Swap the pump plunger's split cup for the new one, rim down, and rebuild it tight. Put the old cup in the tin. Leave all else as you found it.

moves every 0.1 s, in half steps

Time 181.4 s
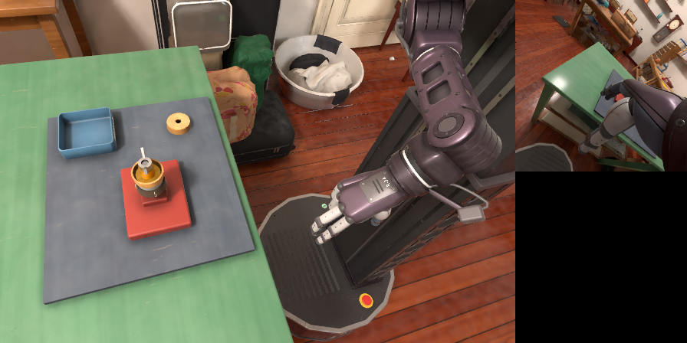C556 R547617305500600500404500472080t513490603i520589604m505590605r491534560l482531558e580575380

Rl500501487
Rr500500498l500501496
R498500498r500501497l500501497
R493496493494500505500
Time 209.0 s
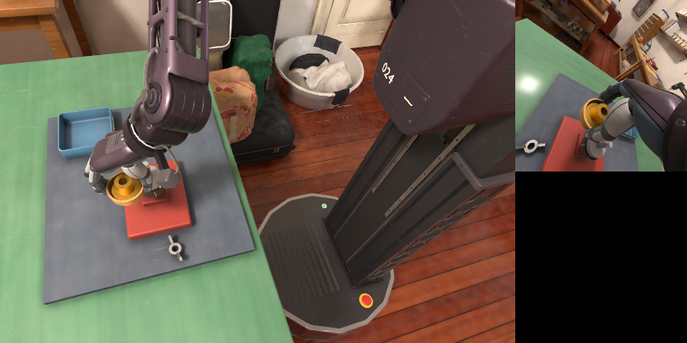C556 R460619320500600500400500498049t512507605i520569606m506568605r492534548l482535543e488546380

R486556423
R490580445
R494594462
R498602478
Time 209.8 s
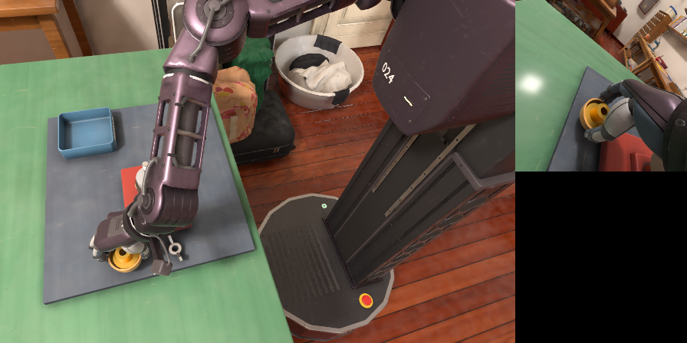C556 R456650304501600500400501498049t512507605i520569606m506568605r492535547l482535543e493576363

R502528502
R502516502t501507500i500496500m500496500
R502508500t500501500i500500501m500499500
Rt500498500i500502500m500502500
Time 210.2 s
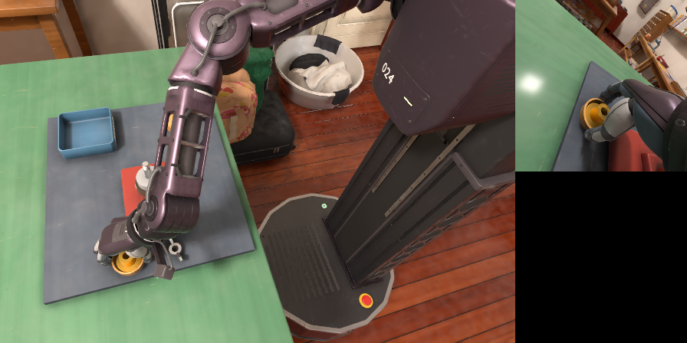C556 R456656304500600500400500498050t512506605i520569606m506569606r492535547l482535543e495579362

Rt500496500i500504500m500504500
Rt500492500i500510499m500511500r500500501l500500501
Rl501498502
Rt500497500i500505500m500506500r500499505l500498504
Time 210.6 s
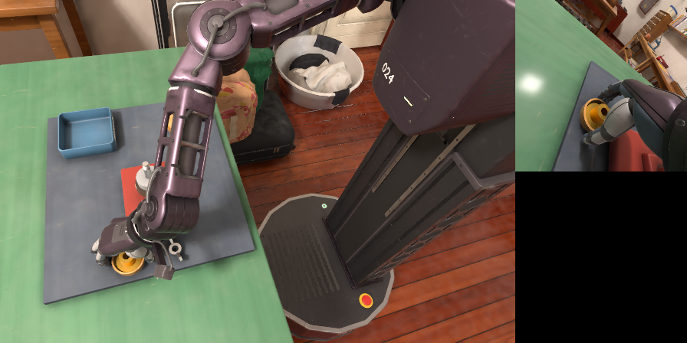C556 R456656304500600500400500498067t512499605i520578606m506578606r492535548l482534544e495579362

R502496500t500501500i500501500r500499504l500499503
R502478500
R502454500r500500502l500500501
R500426502l500500501
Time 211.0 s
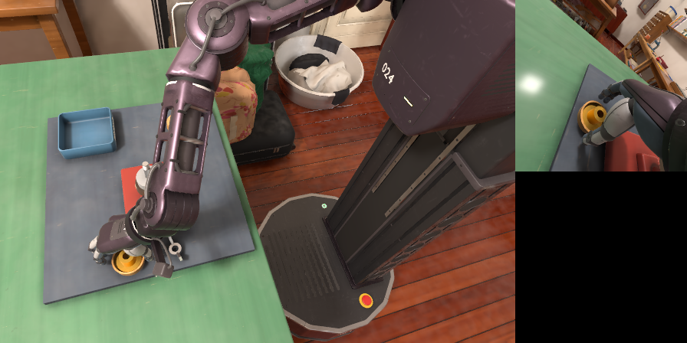C556 R456652304500600500400500498067t512500605i520579606m506580606r492534552l482533547e493577363

R503406506r500500502l500500501e478432520
R505394513l501500501
R507394525t500504500i500496500m500496500r500500502l501500503
R511406545
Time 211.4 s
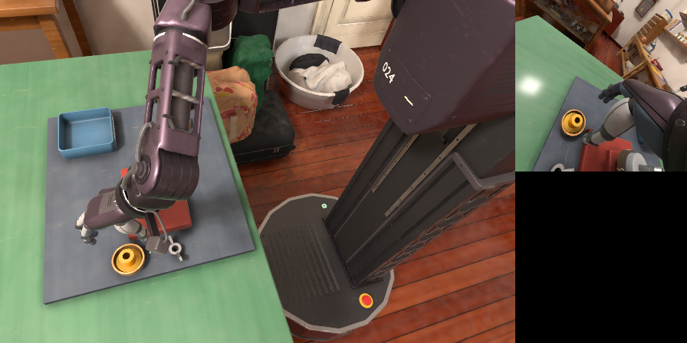C556 R457635306500600500400500498067t512500605i520579606m506580606r492534554l482533548e489562370

R515420563m500496500
R519448580i499500500m500499500e491416569
R522474596t500507500i500497500m500497499r500500499l500500499e497418571
R523494600t500501500i500500499m500499499r500499500e500446576
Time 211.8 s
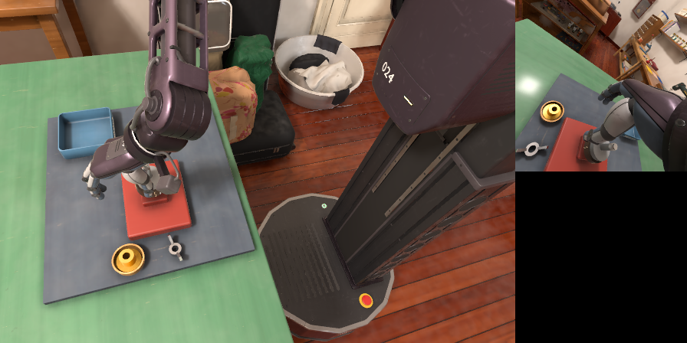C556 R459621319499600500400499498059t512504605i520575606m506575606r492534555l482533550e487548384

R522510592t501507500i500497500m500496499r500500499e500482576
R515532567t500498500i500501500m499500500r500500501l500500501
R510552539m500501500l500500501
R505562513i500501500
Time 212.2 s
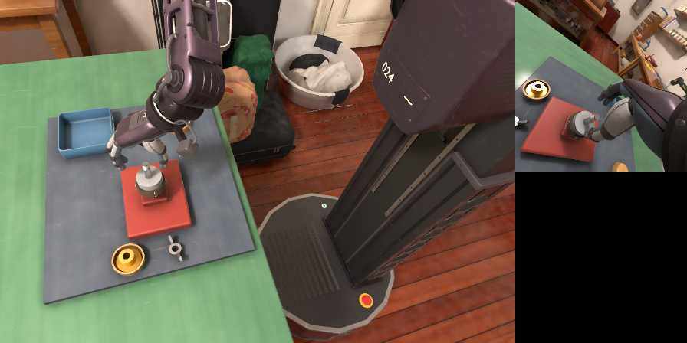C556 R463626336500600500400500498054t512506605i520574605m505573605r492534555l482533550e487548396

R502560502t500503500i500496500m500495501
R502548498t500503500
R502532498i500496500m500495500
R502514500t500503500i500496500m500495500
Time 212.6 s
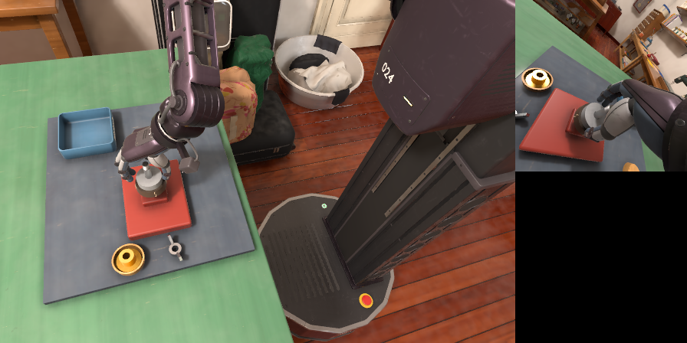C556 R463636336500600500400500498049t513508605i520570605m505569606r492534556l482533550e486555394

R502504500i500495500m500494500
Rt500503500i500495500
Rt500503500i500495500m500494500
Rt500499500i500495500m500500499
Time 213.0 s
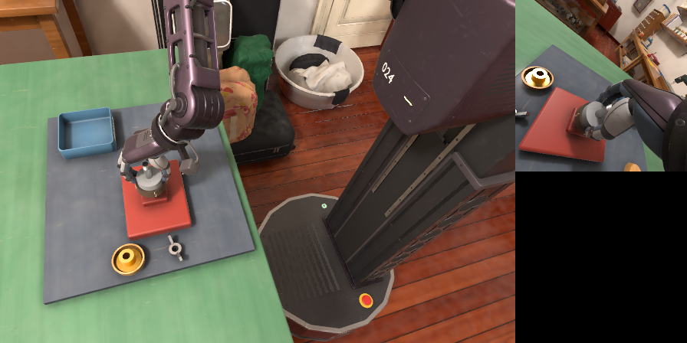C556 R463637337500600500400500498042t513510605i520565606m505564606r492534556l482533550e486556394

Ri500499500m500499500
Rt500506499i500498499m500496498r500500499l500500499
Rt501513498i499495499m500493498r500500497l500500498
Rt501516498i499492499m500492498
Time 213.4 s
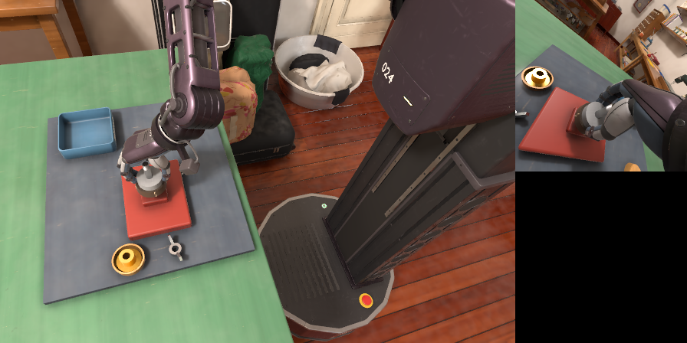C556 R463637337500600500400500498040t513511605i520564605m505563605r492534555l482533549e486556394

Rt501514498m500492498l501500498
Rt501515498i499491499m500490498r500500498l501500498
Rr500500498
R504494498m500491498r500500498l500500498
R504470498
